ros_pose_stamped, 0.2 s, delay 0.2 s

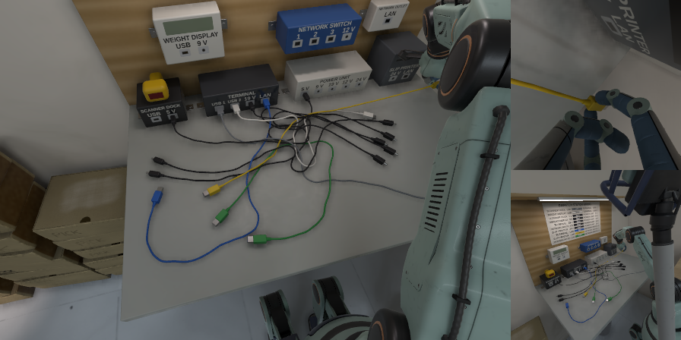R 523 -492 906, 9 -56 -82, 12 -82 57, 21, tips 0 29 102, 14 0 145, -12 -1 144. Base. Head -15 56. Camera 55 191 1371, 54 -14 -83, -26 -97 0
pose: {position: {x: 0.5233, y: -0.4923, z: 0.9060}, orientation: {x: 0.953, y: 0.071, z: 0.025, w: 0.295}}
gripper: {position: 0.0206}
thumb: {thumb_x: 0.0000, thumb_y: 0.0285, thumb_z: 0.1024}
index: {index_x: 0.0139, index_y: -0.0003, index_z: 0.1451}
middle: {middle_x: -0.0123, middle_y: -0.0013, middle_z: 0.1437}
base: {forward: 0.0000, left: 0.0000, turn_left: 0.000}
head: {pan: -0.259, tilt: 0.976}

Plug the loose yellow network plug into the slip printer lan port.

pose: {position: {x: 0.5227, y: -0.5056, z: 0.9063}, orientation: {x: 0.951, y: 0.071, z: 0.025, w: 0.299}}
gripper: {position: 0.0058}
thumb: {thumb_x: 0.0000, thumb_y: 0.0282, thumb_z: 0.1019}
index: {index_x: -0.0050, index_y: -0.0012, index_z: 0.1365}
middle: {middle_x: 0.0061, middle_y: -0.0038, middle_z: 0.1336}
base: {forward: 0.0002, left: 0.0000, turn_left: 0.000}
